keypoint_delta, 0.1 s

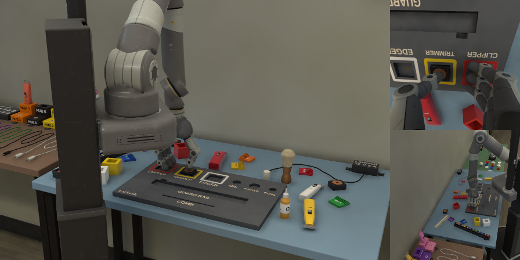R -56 686 1582, 4 100 -2, -89 5 44, 56, tips 0 -41 175, 30 39 178, 0 39 178, -30 38 178. Base. Camera 732, 0 33 94, 100 0 0

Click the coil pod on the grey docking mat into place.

R505506498493504503485497506t500500503i500500500m500500500r500500500 B500500500
